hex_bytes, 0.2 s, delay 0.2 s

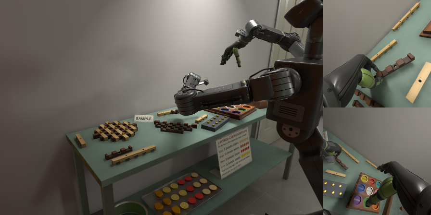R 400 155 1252, 0 100 1, -60 -1 80, 96, tips 15 -12 123, 21 106 124, 4 106 125, -13 107 122, -28 104 102. L 131 411 1201, -1 100 0, 44 0 -90, 6, tips 15 -33 124, 15 -61 125, 6 -45 63, -10 -43 56, -22 -42 51. Base. Camera 484, 0 32 95, 100 0 0

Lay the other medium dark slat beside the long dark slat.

80080080080080080000080080080080080080080080080080080080080080080074884D80B7FC8029BFFF7800800800800800800800800800800800800800800800800800800
